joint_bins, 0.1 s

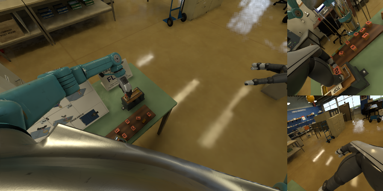R joints 12 25 18 115 56 -73 48, 492 -293 398, 33 79 -52, 91 -40 -4, 96, tips 15 -12 123, 21 106 124, 4 106 125. L joints 52 27 -64 48 95 -85 -113, 435 223 120, 0 0 -100, 55 83 0, 11, tips 15 -29 124, 15 -65 125, 7 -45 63. Torso joints 523. Base. Head 16 57. Camera 86 19 727, 52 15 -84, 27 -96 0

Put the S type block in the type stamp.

128 128 128 128 128 128 128 255 128 128 128 128 128 128 128 128 128 128 127 128 126 128 128 126 0 128 128 128 128 128 128 128 128 128 128 128 128 128 128 128
